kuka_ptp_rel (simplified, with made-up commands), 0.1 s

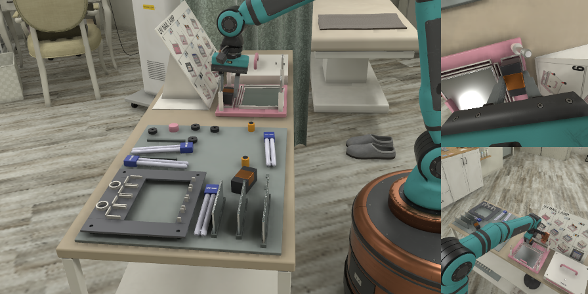R joints -17 7 107 4 60 81, 686 210 54, 7 9 -99, 91 40 10, 36. Camera -35 1363 610, 48 -73 -48, -85 -53 -5

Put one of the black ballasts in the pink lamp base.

PTP_REL {A1 -0.42, A2 0.55, A3 -0.56, A4 -1.20, A5 1.20, A6 0.94}
GRIP(25.7)
